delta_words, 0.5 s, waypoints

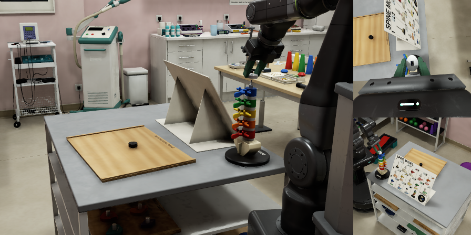R 239 234 1275, -22 84 50, 91 -1 42, 32. Base. Camera 528, 0 29 96, 100 0 0

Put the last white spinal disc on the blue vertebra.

R left 2 down 1 away 2 close 10
